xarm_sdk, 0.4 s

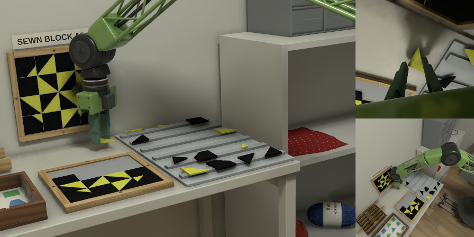R 1091 20 22, 1 0 -100, 3 -100 0, 34. Base. Camera 241 1071 442, 49 -83 -27, -87 -49 -5
arm.set_servo_cartesian([1090.8, 20.0, 22.4, -180.0, -0.3, 1.7])
arm.set_gripper_position(276)
base.move(0.0, 0.0, 0.0)

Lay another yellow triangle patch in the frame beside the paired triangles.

arm.set_servo_cartesian([1070.1, 59.1, 32.2, -179.9, -0.3, 3.7])
arm.set_gripper_position(237)
base.move(0.1, 0.0, 0.0)
